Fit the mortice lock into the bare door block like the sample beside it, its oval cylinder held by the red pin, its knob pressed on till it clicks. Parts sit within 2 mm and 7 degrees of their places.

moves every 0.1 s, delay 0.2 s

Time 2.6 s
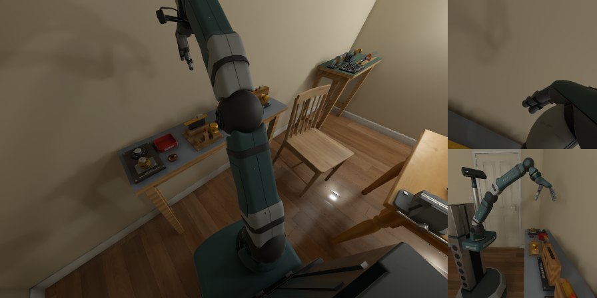C547 R465548413500600500460500592096t515488623i521606624m504606625e509546320 E476547

hold
E508500
E529498
E560497
E592495
E621493
E641492
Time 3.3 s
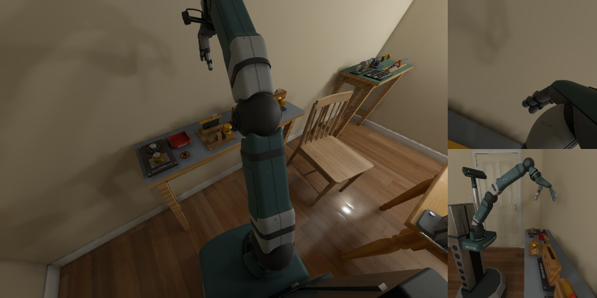C547 R492548416500600500474500597096t515488623i521606624m504606625e522546318 E485547

E651491
E650491
E638492
E616494
E586495
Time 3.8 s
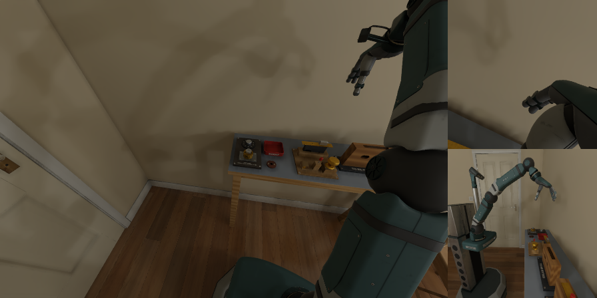C544 R621549370500600500548500588096t515488623i521606624m504606625e575547278 E528544

E551497
hold
hold
hold
hold
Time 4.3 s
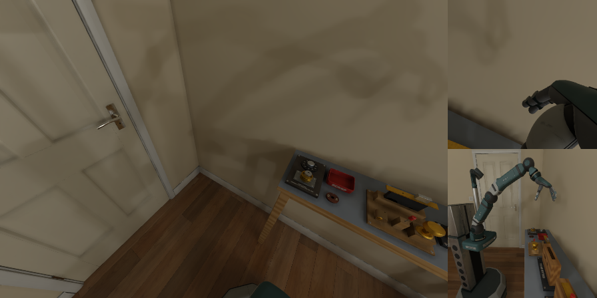C543 R664550316500600500577500564096t515488623i521606624m504606625e587547247 E550543

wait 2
R490500509501497498500t500505501i500495501m500494500
R479500519502493495500t500512501i500488501m500488500
R469500525503490493500i500486501m500488500
R465501529504489492500t500513500i500489500m500488500
R461503531505488492500t500512500i500489500m500488500
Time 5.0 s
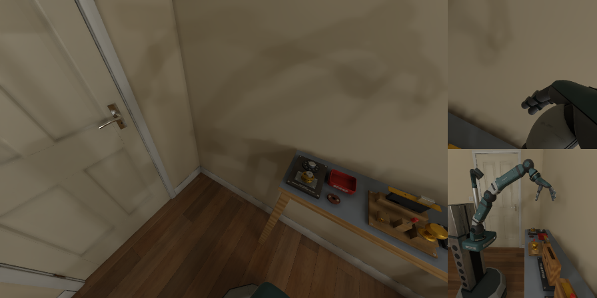C543 R660550319504600501573497568092t515493624i521600626m504601625e583544245 E550543

R458504532505487492500t500513500i500489500m500488500
R456505531505487492500t500513500i500489500m500488500
R455505529505487493500t500512500i500489500m500488500
R453506527505487493500t500510500i500488500m500488500
R453508525505487493500t500509500i500489500m500488500
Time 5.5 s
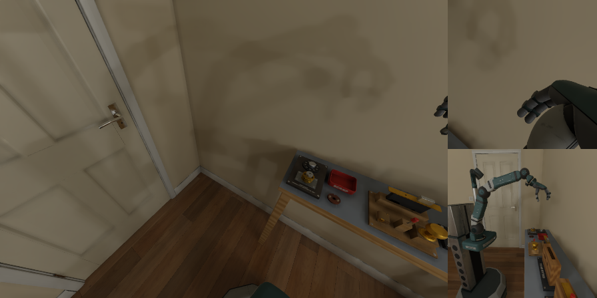C543 R640551335517598512554481582055t515512624i521581626m504582625e567537238 E550543

R452509523505487494500t500508500i500494500m500495500
R451510522505487494500t500503500i500496500m500496500
R451511520505488494500t500503500
R451512518504488495500t500504499i500495499m500497499
R450512516504488495500t500502500i500499500m500499500
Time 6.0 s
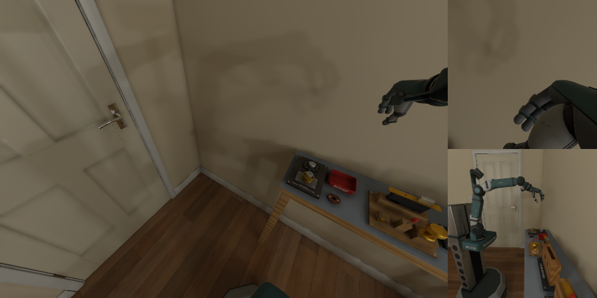C543 R616556349526593526530467590028t515525624i521568626m504569625e558534231 E550543

R449513514504487495500
R449514512504488495500i500502500
R449515511504488496500
R449516509504488496500
R450516507503488496500
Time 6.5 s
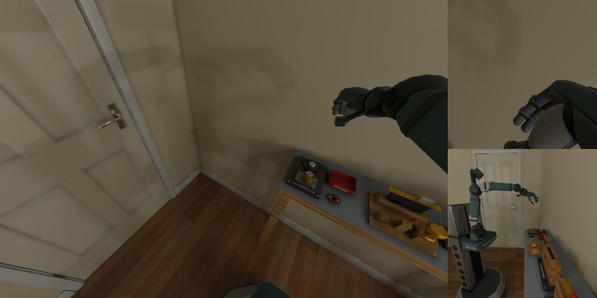C543 R590562357528588539505458591024t515527624i521566626m504567625e553533225 E550543

R454515504503489497500
R459514503502490497500
R466512502502492498500
R474510502501494499500
R485505501
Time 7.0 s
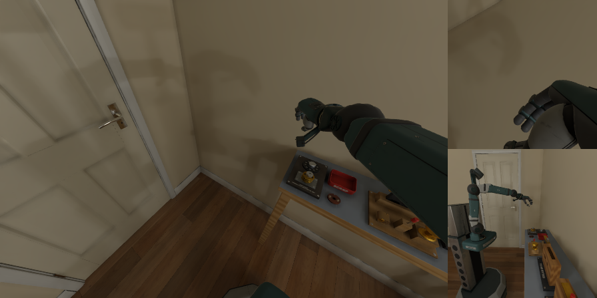C543 R566571361525583549483454587025t515527624i521567625m504567625e551533222 E550543

R494502500500499500500
hold
hold
hold
B500500496
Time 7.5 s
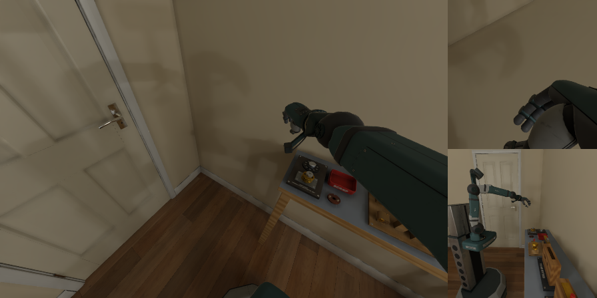C543 R558573361524582552478453585025t515527624i521567625m504567625e551533222 E550543

B501500489
B501500481
B501500473
B501500466
R501500499 B502500460
B503500453
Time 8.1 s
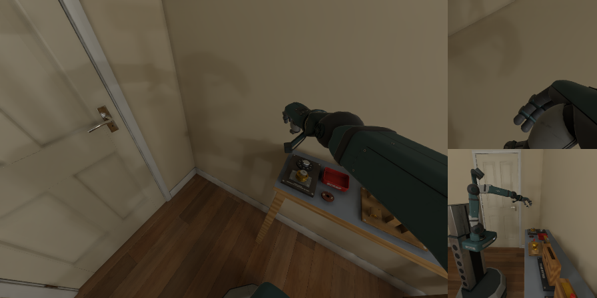C543 R558573361524582551478453585025t515527624i521567625m504567625e551533222 E550543

B503500447
R501499500 B503500440
B503500436
B504500431
B504500427
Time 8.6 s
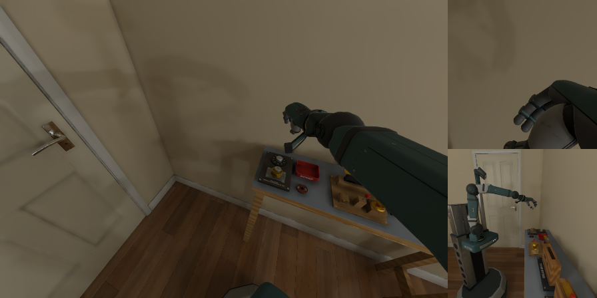C543 R559573361524582551478453585025t515527624i521567625m504567625e551533222 E550543

B504500424
B504500421
R501500500 B504500418
B504500417
B504500416
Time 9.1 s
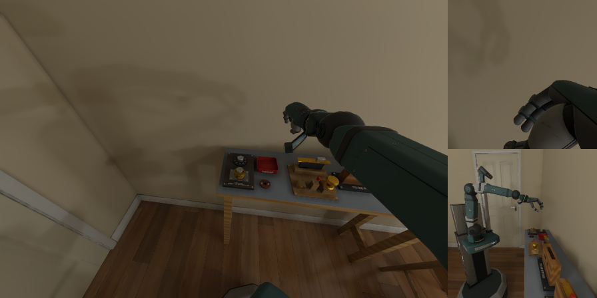C543 R559573361524582551478453585025t515527624i521567625m504567625e551533222 E550543

B504500416
B505500417
B505500419
B504500421
B504500424
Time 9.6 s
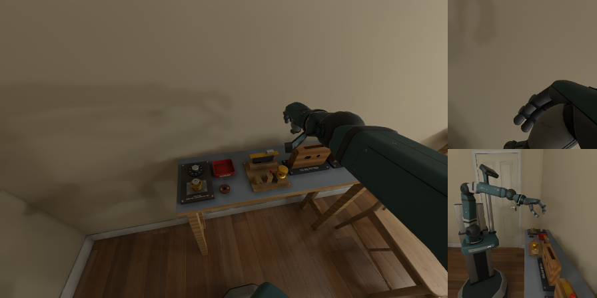C543 R559573361524582551478453585025t515527624i521567625m504567625e551533222 E550543

B504500427
B504500431
R500500500 B503500437
B503500442
B503500448
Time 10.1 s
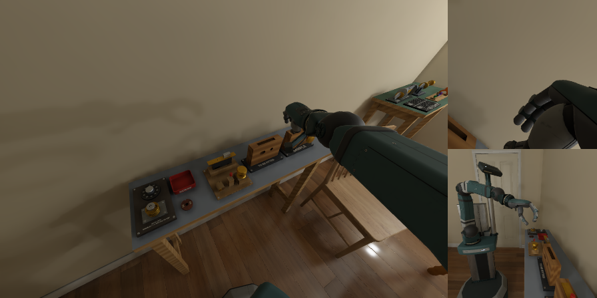C543 R559573361524582551478453586025t515527624i521567625m504567625e551533222 E550543

R500500500 B503500454
B502500461
B501500469
B501500476
R499500499 B501500483
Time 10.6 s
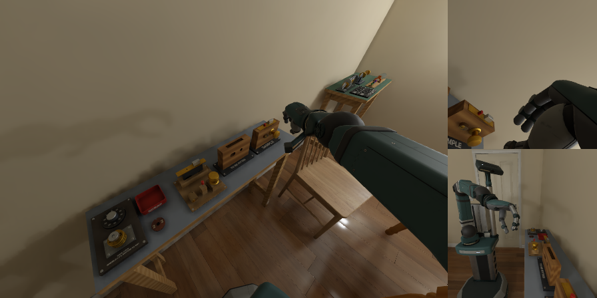C543 R559573361524582551478453585025t515527624i521567625m504567625e551533222 E550543

R499500500 B501500491
B498500498
B488500500
B474500501
B460500501
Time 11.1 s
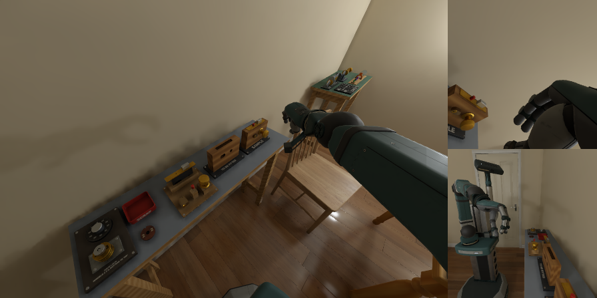C543 R558573361523582551478453585025t515527624i521567625m504567625e551533222 E550543

B449500502
B442500502
B440500501
B442500501
B447500500
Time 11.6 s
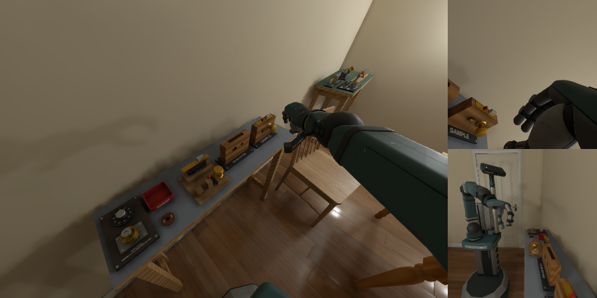C543 R558573361523582551478453585025t515527624i521567625m504567625e551533222 E550543

B456500500
B467500500
B481500500
hold
hold
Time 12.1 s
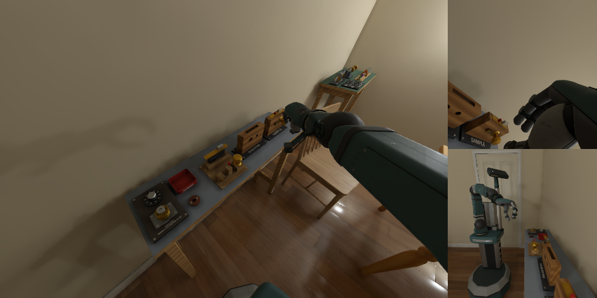C543 R559573361524582552478453585025t515527624i521567625m504567625e551533222 E550543

hold
hold
hold
hold
R489505505497497499500 B500500500
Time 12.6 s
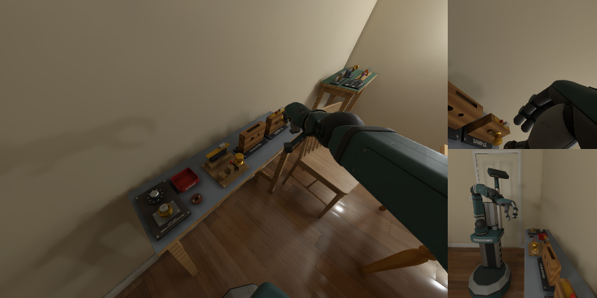C543 R558573361524582552478453585025t515527624i521567625m504567625e551533222 E550543

R477509510495494498500
R469513515493492497500
R464516516492491497500
R459517518491490496500
R456518519491490496500
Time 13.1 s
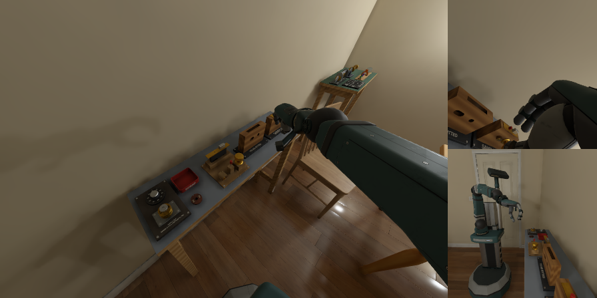C543 R550577365523585547470460586025t515527624i521567625m504567625e551534228 E550543

R456518519491490496500
R456518519491490495500
R455518519491490495500
R455519519491490495500
R456520518492491495500
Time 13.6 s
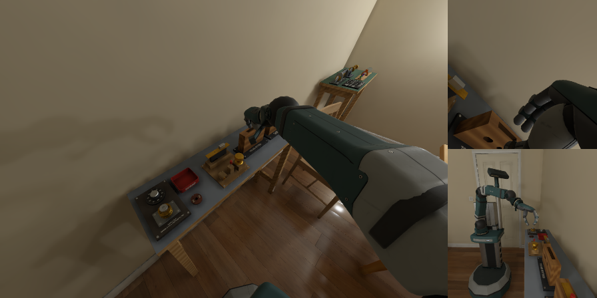C543 R528587375522591536451478585025t515527624i521567625m504567625e546538246 E550543

R457521517492491496500
R460525515493492496500
R466528512495493497500
R475527508497496499500
R482525504498498500500
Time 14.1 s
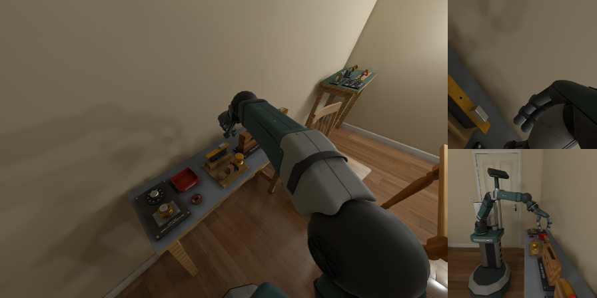C543 R506599384525593525436497577025t515527624i521567625m504567625e537550266 E550543

R489519502
R493514501500499500500
R497507500
R499502499
R500500499
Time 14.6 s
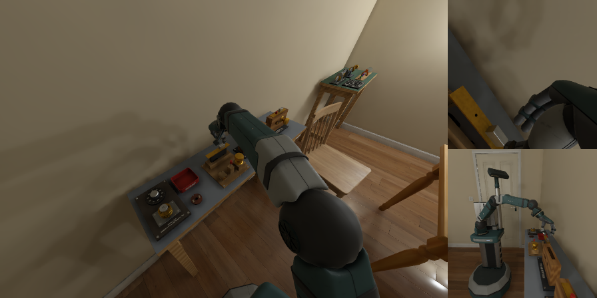C543 R497611387525594523433500574025t515527624i521567625m504567625e533556272 E550543

hold
R500501500t500501500
R500507500i500499500m500499500
R500514501
R500516501
R500514500
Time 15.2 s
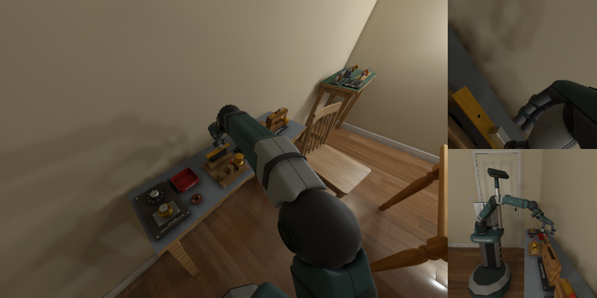C543 R497613387525594523432500574024t515527624i521567625m504567625e533556272 E550543

R500512500
R500510500
hold
R500501499
hold
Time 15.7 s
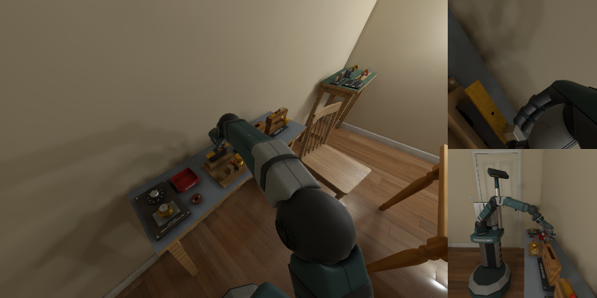C543 R496620387525594523432500574023t515528624i521566625m504566625e532557273 E550543

Rt500505500i500496500m500495500
hold
Rt500505500i500496500m500495500
Rt500505500i500495500m500495500
Rt500505500m500495500
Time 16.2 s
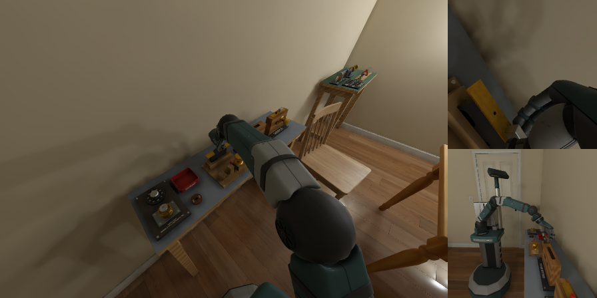C543 R496620387525594523432500574016t515532624i521563625m504562625e532557273 E550543

Rt500502500i500495500m500494500
Rt500499499m500500499
Rt500508497i500496498m500497498
Rt501517495i499493497m500496498
Rt502522492i499490495m500493497
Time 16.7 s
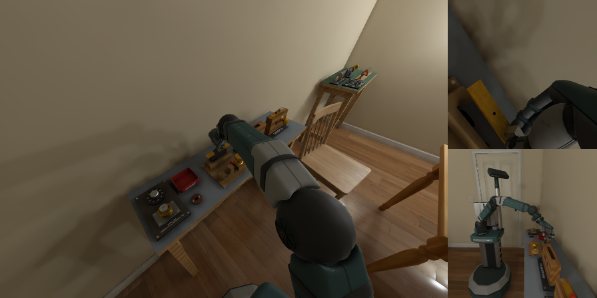C543 R496620387525594523432500574011t515532625i521558626m504558626e532557273 E550543

Rt502520493i499489496
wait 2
R500492500
R500483500
R501475500
R501470500
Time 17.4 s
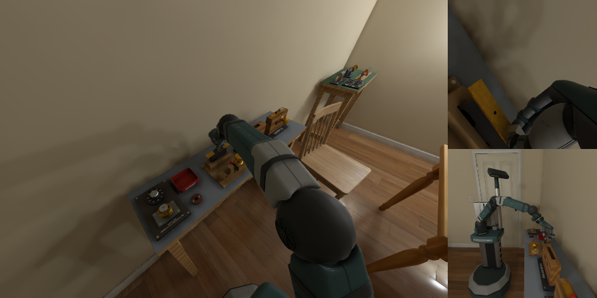C543 R496620387525594523432501574008t515536624i521558625m504558626e532557273 E550543

R500465500
R500460499
R499456494
R498454489501499500500
R497460484501499501500
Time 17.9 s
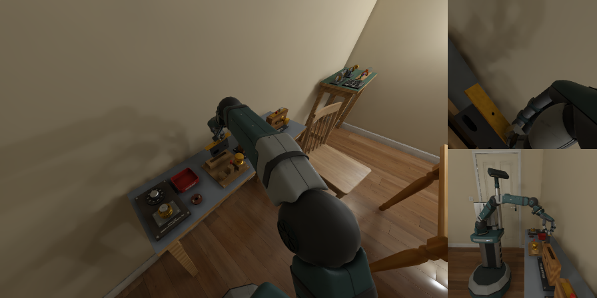C543 R496604387525594523432500574008t516536624i520559625m504558625e533556272 E550543

R497470480501499501500
R497480481501499501500
R498488485t500518493i500488495
R498494492
R499498497500500500500
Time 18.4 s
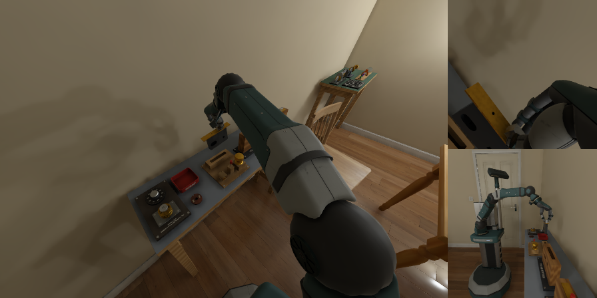C543 R495586379524594525431498572008t516536624i520559625m504558625e534550265 E550543

hold
hold
hold
hold
hold
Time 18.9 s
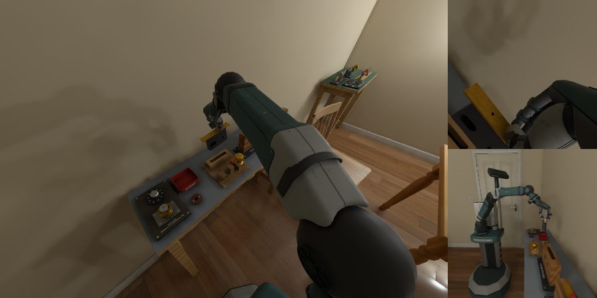C543 R495585377524594525431498572008t516535624i521558625m504558625e534548263 E550543

R499498498
hold
hold
hold
B501500500
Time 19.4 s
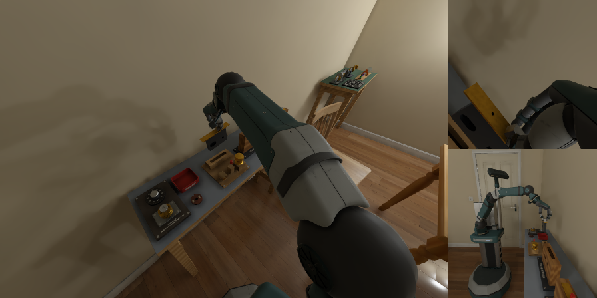C543 R494585377523594525431498572008t516535624i521558625m504558625e534548263 E550543

B507500500
B518500500
B531500500
B543500500
R501498500 B553500500
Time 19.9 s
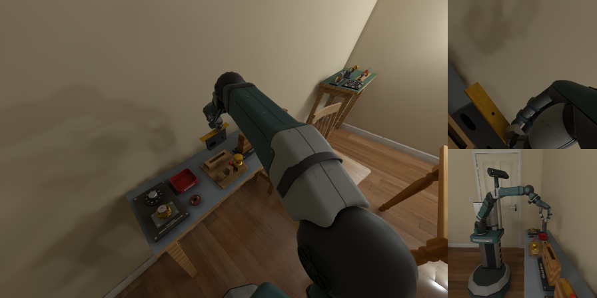C543 R495584377524594526431498572008t516535624i521558625m504558625e535548263 E550543

B559500500
B562500499
B563500499
B560500500
B555500500
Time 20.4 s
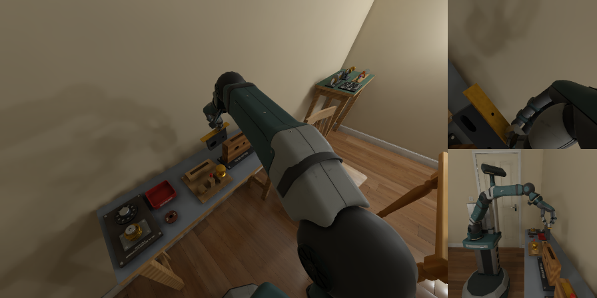C543 R495584377524594525431498572008t516535624i521558625m504558625e534548263 E550543

B546500500
B536500500
B524500500
B511500500
hold
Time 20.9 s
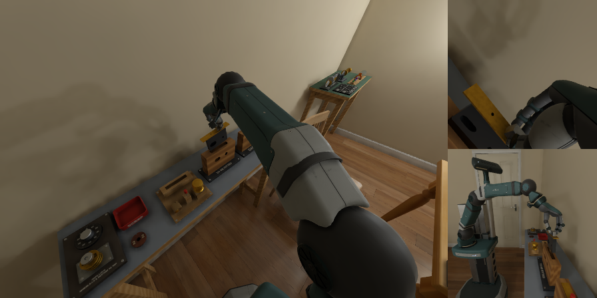C543 R494584377523594525431498572008t516535624i521558625m504558625e534548262 E550543

hold
Rt499518493
hold
hold
hold
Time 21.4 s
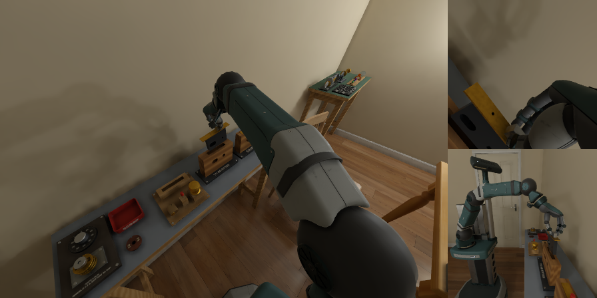C543 R494584377523594525431498572008t516535624i521558625m504558625e534548263 E550543

R499501498502500501500
R499503497503501502500
R499503496503501503500
R499503497502501502500
R499504498501500501500
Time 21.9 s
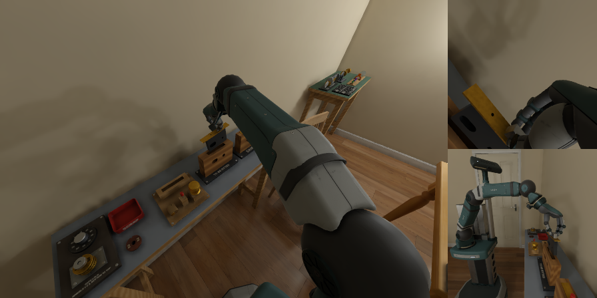C543 R494585377522594527431495573008t515535624i521558625m504558625e535547261 E550543

R499505498
R500503498
R502501497
R503499496
R503499496
